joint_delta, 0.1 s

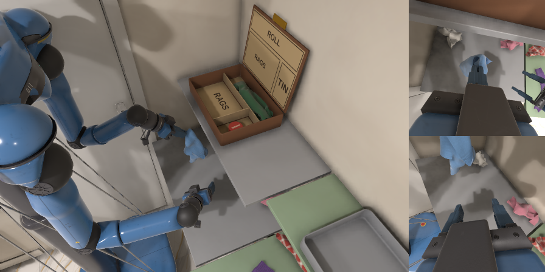R joints 8 -13 107 50 -70 -93, 459 -107 210, 48 66 -58, 88 -35 32, 68. L joints -29 -11 135 -18 -85 23, 449 94 333, 67 -1 -74, -1 -100 0, 2. Torso joints 811. Base. Camera 303 -669 1196, 20 63 -75, 93 -36 -5

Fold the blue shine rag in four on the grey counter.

R513524441576486476502 L500500500500500500498 B500500500
